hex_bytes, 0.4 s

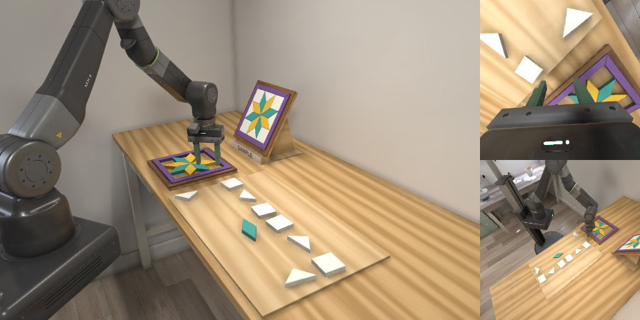R -124 494 1127, 0 100 1, -98 0 20, 54. Base. Camera 584, -1 40 92, 100 4 0

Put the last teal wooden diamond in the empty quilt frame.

C355007F88047F378D81B800800800
